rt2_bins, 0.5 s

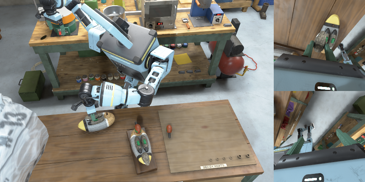R 307 -392 445, 0 0 -100, 0 -100 0, 110. L 574 103 188, 0 1 -100, -59 -81 -1, 37. Base. Camera 1042 750 1221, -55 -39 -74, -56 83 -1

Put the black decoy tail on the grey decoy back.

0 128 128 128 128 128 128 0 153 65 85 128 128 135 192 128 128 128
